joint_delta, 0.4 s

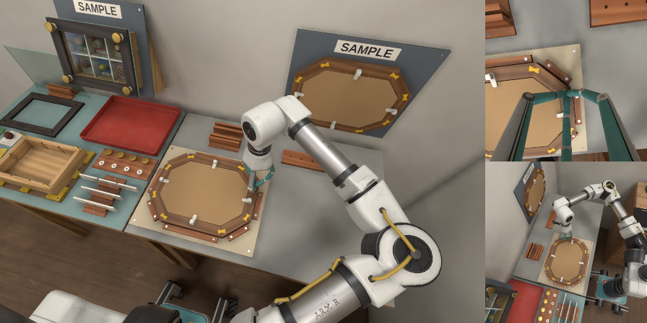R joints 124 51 -97 102 -77 96 -3, 547 -191 897, 1 0 -100, -60 -80 0, 0, tips 0 -4 199, 5 4 199, -5 5 199. Torso joints 174. Base. Camera 186 -238 1583, 53 13 -84, 25 -97 1

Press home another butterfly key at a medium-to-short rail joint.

R482504494507485483500500t500506498i493495497m507495497 B500500500
